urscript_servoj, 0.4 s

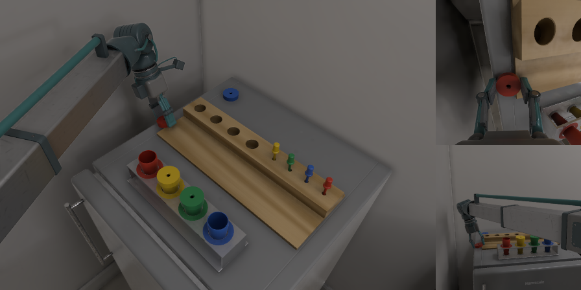R joints -30 88 244 249 -15 -93 32, 884 418 21, 5 -27 -96, -4 -96 27, 46. Torso joints 637. Camera 515 -173 652, 47 49 -74, 71 -70 -1
servoj([-0.5261, 1.5325, 0.244, 0.249, -0.2578, -1.6289, 0.5533])
rq_move(133)
set_torso([0.637])

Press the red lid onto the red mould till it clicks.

servoj([-0.5098, 1.5767, 0.227, 0.233, -0.2350, -1.6588, 0.5290])
rq_move(172)
